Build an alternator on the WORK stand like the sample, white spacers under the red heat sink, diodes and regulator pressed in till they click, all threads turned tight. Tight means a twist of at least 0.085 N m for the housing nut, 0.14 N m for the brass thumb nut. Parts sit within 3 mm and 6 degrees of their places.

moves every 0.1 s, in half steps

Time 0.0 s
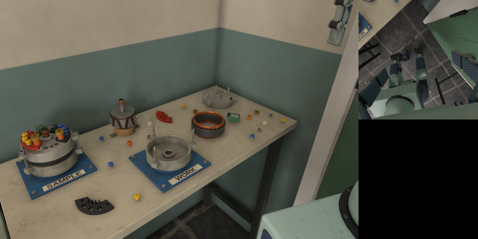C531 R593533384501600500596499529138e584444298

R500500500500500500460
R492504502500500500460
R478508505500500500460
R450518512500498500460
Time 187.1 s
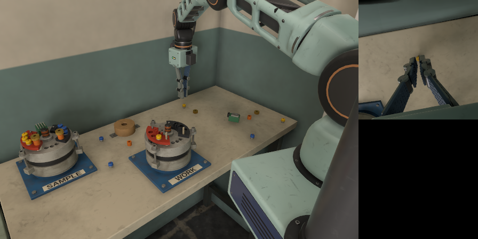C531 R503612487500600499572501570008e527508409

R501530498500502500500
R502538497
R501532498500502500500
R501520498
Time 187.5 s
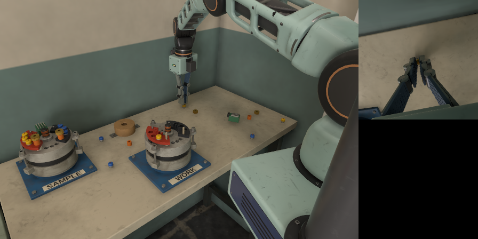C531 R504619486500600499573501569008e527511410

R500508500
hold
R500504500500500500495
hold
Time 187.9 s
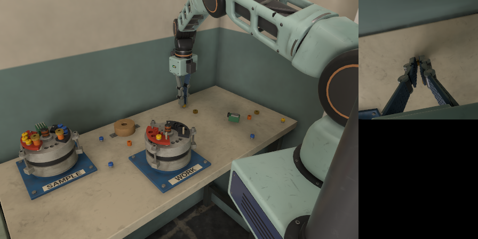C531 R504619486500600499573501569007e527512410

R498504499500500500493
hold
hold
hold
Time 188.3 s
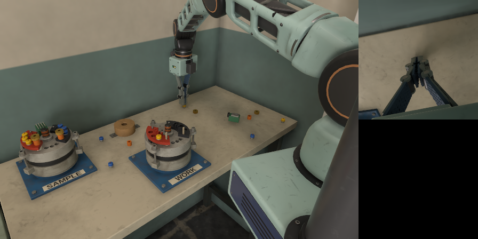C531 R504620486500600499573501569000e527512410

hold
hold
R499486497
R498470492
R490454463e481440470
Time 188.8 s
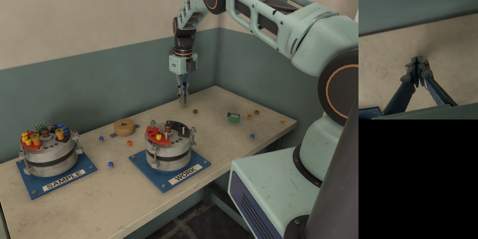C531 R503617486499600500573501569000e526509409

R483452428498502499500
R478452404
R475454393498502499500
R473458391498504499500
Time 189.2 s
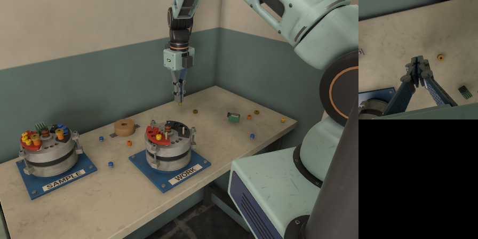C531 R499607467500600500574500568000e521488396

R475458393
R474458390498502499500
R473458391498502499500
R473458391498504499500
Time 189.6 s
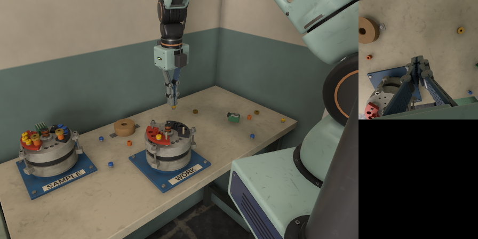C531 R493597444500600500575500566000e520472379

R475458393
R474460390498504499500e506452422
R473464389e511458422
R473468389498502499500e517462428
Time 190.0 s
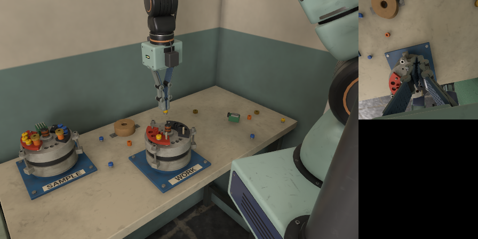C531 R488589420500600501577499564001e522461361

R473472391498502499500e520466434
R474480394e517472442
R477492408498502499500e514482455
R487512442e499496478
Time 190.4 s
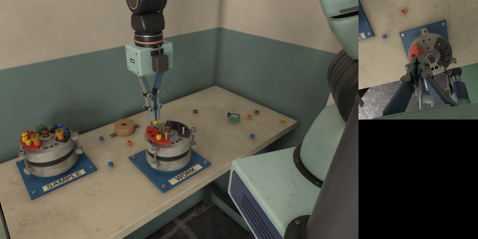C531 R483584397501600501577499563001e527454348

R495526478e486508500
R498522499497500501500e488508509
hold
hold
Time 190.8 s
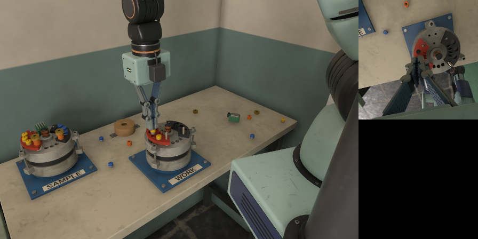C531 R482588395501600500578500563001e525456349

hold
R500506500500502500500
R500512500
R500516500
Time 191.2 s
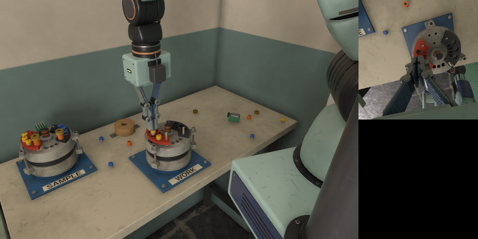C531 R482589395501600500578500562001e524456349

R502516501
R500518500
R500524500
R500528500
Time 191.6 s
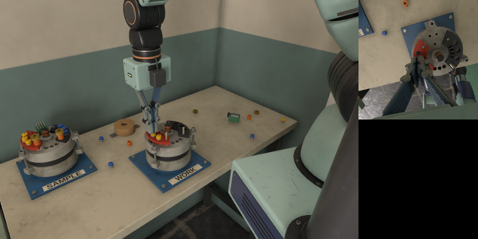C531 R482591395501600500578500562001e522457350

R500528500
R500530500
hold
hold
R500516500
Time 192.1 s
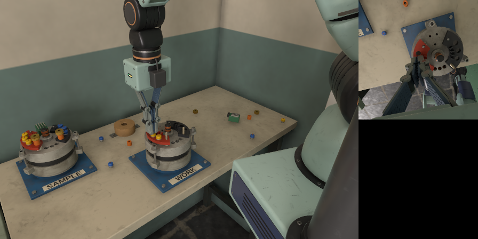C531 R482592395500600499578500562001e522457350

R500502500501500498510
R500500500500500500506
hold
hold
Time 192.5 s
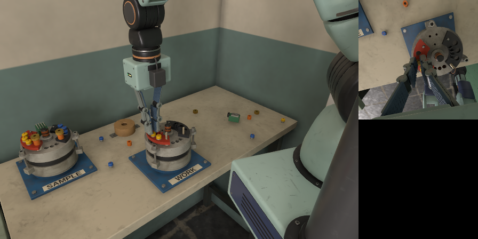C531 R482591395501600499578500562012e523457350

hold
hold
R501486498
R508470503500500500497
R538470522
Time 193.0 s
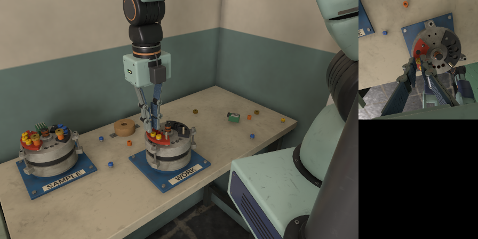C531 R483588395501600500578500562010e525455349

R571484542
R593500555
R601510561
R606518561
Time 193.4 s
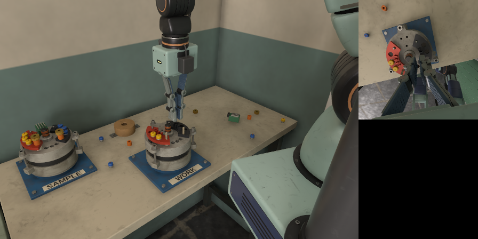C531 R501587406500600499578500562008e533453354

R604524560
R604526560e511510542
R602526559
R601526558
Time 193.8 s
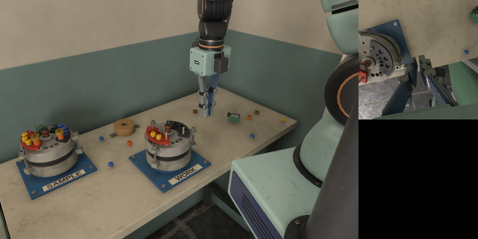C531 R523592419500600499578501562008e537455364

R604528560501502498500
R603528562
R602526559
R602526559
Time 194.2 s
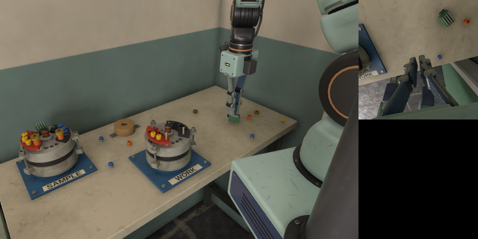C531 R545598432500600499579501561008e543459377

R602526559
R604526560
R602526559
R602526559e542540557
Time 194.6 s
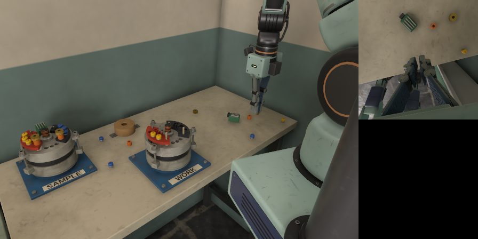C531 R567604445500600499579501561008e553466391

R601526561
R598524559
R592522553
R567518537
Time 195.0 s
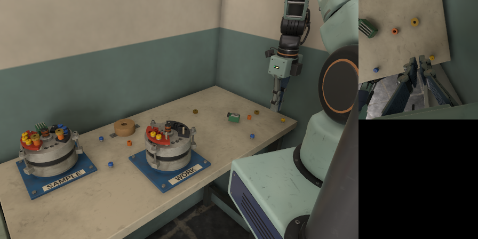C531 R589610457500600498579501561008e564476402

R540512523
R519504512
hold
hold
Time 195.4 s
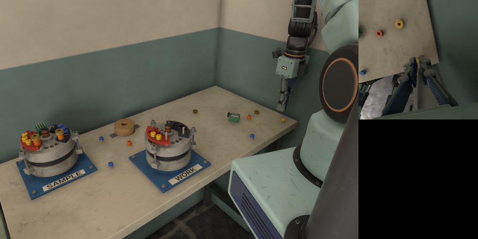C531 R594611461500600499579501561008e567479404

hold
hold
hold
R501508498
R502518497
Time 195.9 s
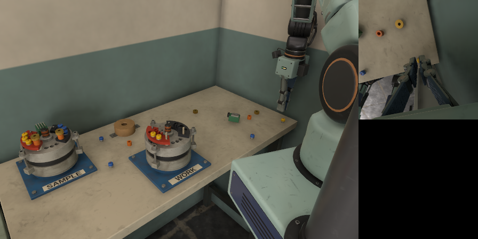C531 R594611460500600499579500561008e567479404

R505532492500502500500
R508538491
R506532494
R501520498
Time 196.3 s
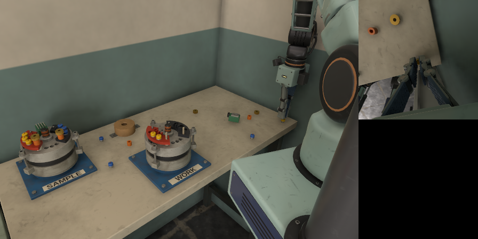C531 R595619459500600499580501561008e569482407

R500510500
R499504502500500500495
hold
hold
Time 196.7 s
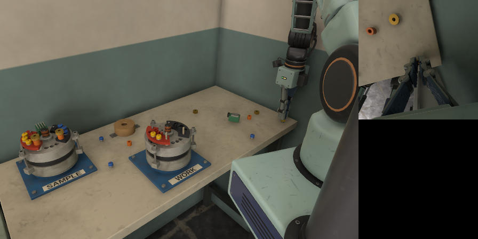C531 R595619459500600499580501561002e569483407

R498504499500500500494
hold
hold
hold
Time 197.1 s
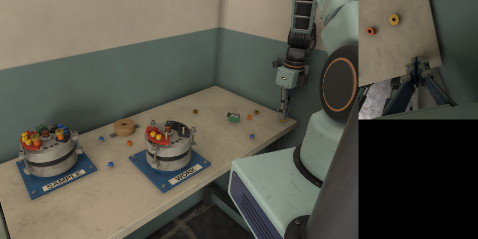C531 R595619459500600499580500561000e569483407

hold
R498488499
R493472496
R466460483500502500500
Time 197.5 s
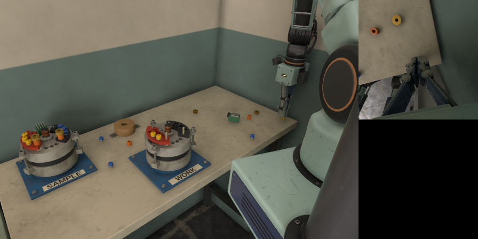C531 R594615458500600499580500560001e568481406

R434460466500504500500e451456465
R412462457500506500500e439454457
R403466451498506499500
R400470449497506501500
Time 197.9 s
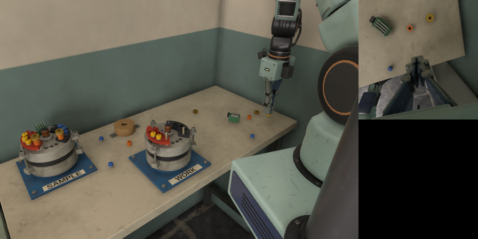C531 R575607448501600500582500557001e557471396

R401472450499504502500
R402470449499504502500
R401470448497506501500
R400470449497506501500
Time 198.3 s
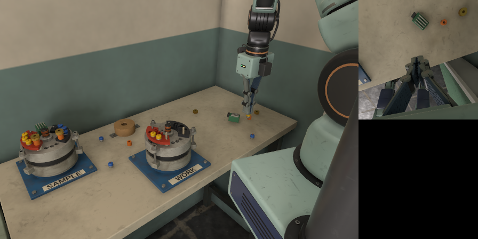C531 R554601437500600499584500554001e546463384

R399470451500506500500e454474438
R401470450500504500500e459478437
R401470450499504502500e467480439
R401470450499506502500
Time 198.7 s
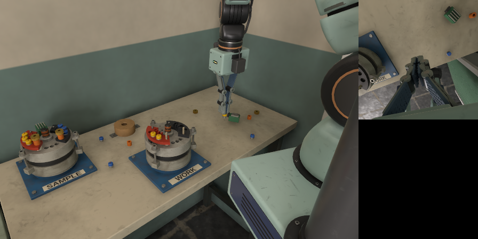C531 R532594426501600500586500551001e538457370

R401470450499506502500
R400470449498506499500
R401470450498506499500
R400470449499506502500
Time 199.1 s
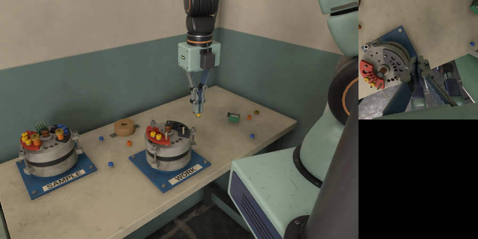C531 R511587415501600500588499547001e533454359

R398472448
R401476450499504502500
R400482449500506500500
R406496454500506500500e463512472
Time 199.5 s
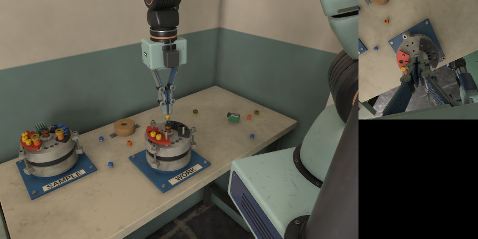C531 R489583404501600500590499543001e528454351

R418508458499504502500e459516479
R450522474
R484528492
R500520500
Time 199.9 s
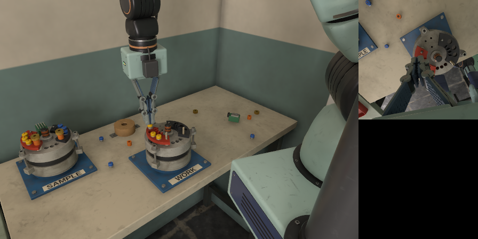C531 R480587399501600500591499542001e521457348

R502508501
hold
hold
R500506500500502500500
R502512501
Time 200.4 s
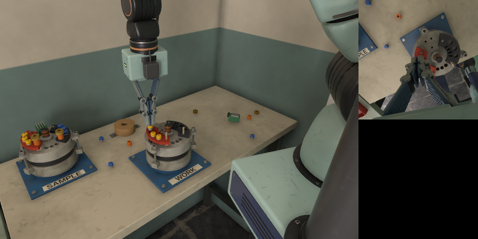C531 R480588399500600500591500542001e521458349

R501516503
R499516502
R500518500
R500524500
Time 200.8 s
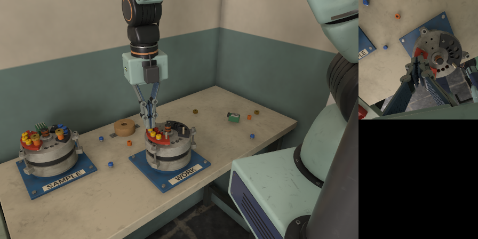C531 R480591400500600499591500541001e519459350

R500528500
R500528500
R500530500
R502530501501500498500
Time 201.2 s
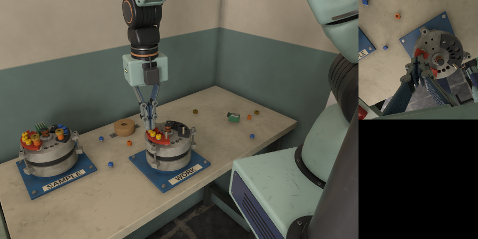C531 R480592400500600499591500541000e518460351

hold
hold
R502516501
R502502501501500498510
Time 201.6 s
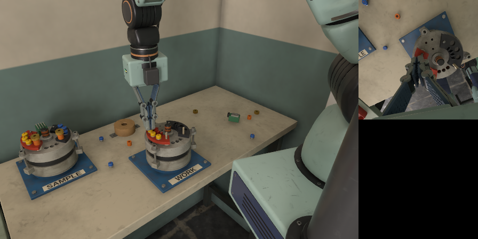C531 R480592400500600500591500541000e519460350

R502500501500500500506
hold
hold
R501502498
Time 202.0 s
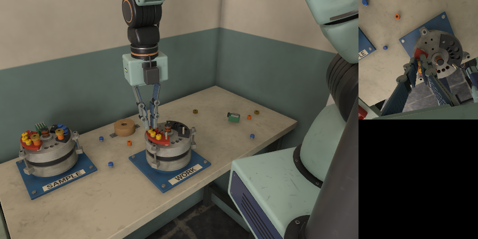C531 R480591400500600499591500541011e519459350

hold
hold
hold
R500486500
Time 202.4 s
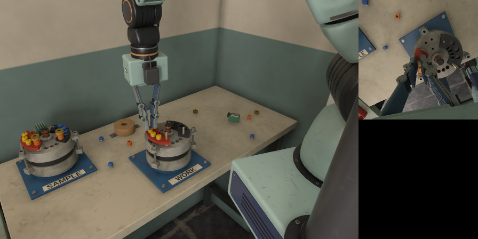C531 R480591400500600499591500541012e519459350

R493472500500500500497
R461486499
R428516498
R411552496
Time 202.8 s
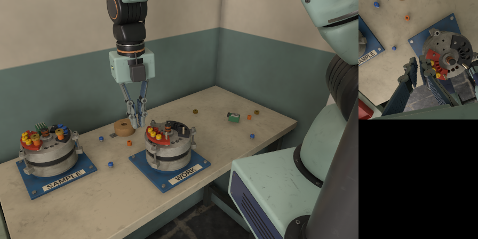C531 R470591399501600499591500541008e516461350

R411576496500502500500
R415584497
R422578496
R443558497
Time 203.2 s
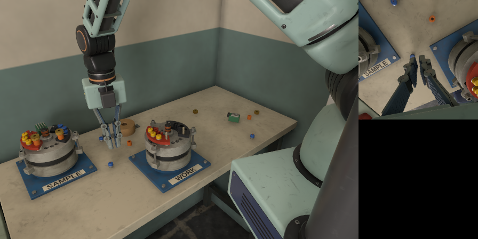C531 R453608398502600499592499540008e500476353

R463536498
R481516500
hold
hold
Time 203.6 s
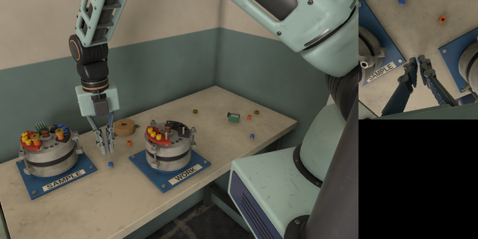C531 R449611398501600499592500540008e497481354

hold
hold
R501508498
R502518497
R504530493501502498500e487516494
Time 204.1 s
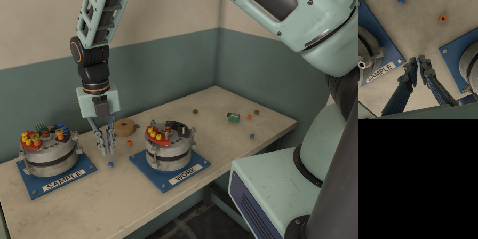C531 R450613397500600499592500540008e497482354

R505536492e484520495
R503532495e488516500
R501522498e493512503
Re498506503
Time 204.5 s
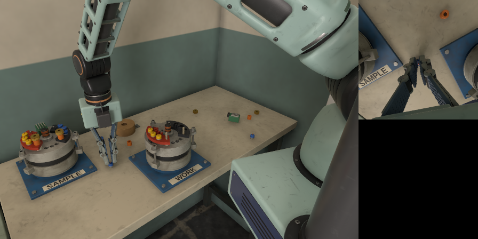C531 R450619396501600500592499539008e494485354

R500504500
R500504500500500500495
hold
hold
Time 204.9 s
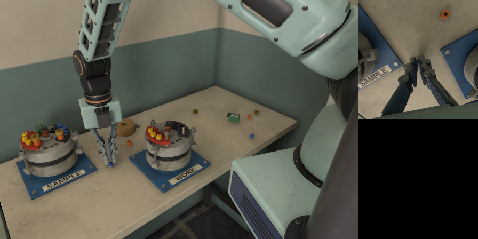C531 R451619396501600500592499539004e494485354

hold
hold
hold
R500488500
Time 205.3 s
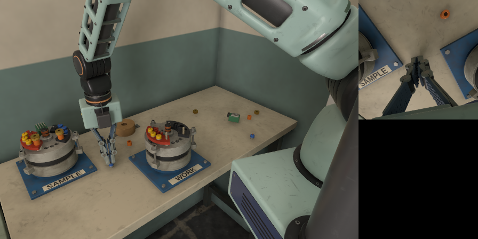C531 R450619396501600500592499539001e494485354

R504468500
R526438504
R551422508
R568412512
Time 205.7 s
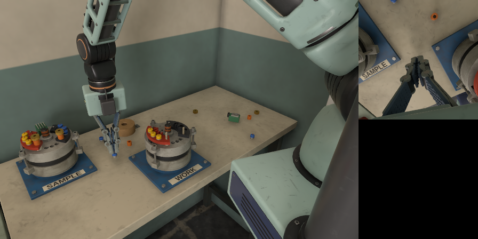C531 R456608397500600500592500539001e501476352

R576410514498498499500
R579408514
R580414515499498497500e570440482
R590434514499498497500e566450485
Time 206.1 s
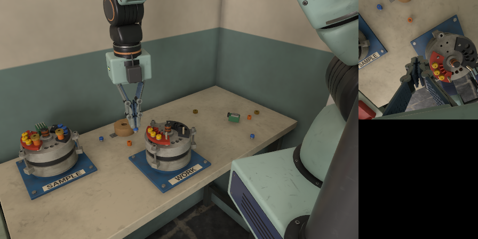C531 R472588401500600500591500541001e517461350

R601458516
R612478520
R612492520498498499500
R593512518
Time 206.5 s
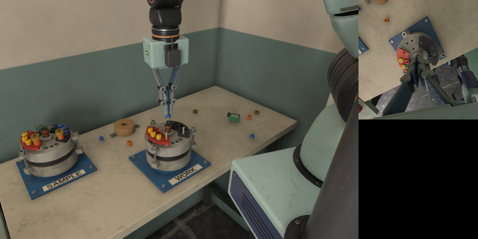C531 R495582405500600500591500542001e531452350

R564530511
R532538506
R509536501
R500520500
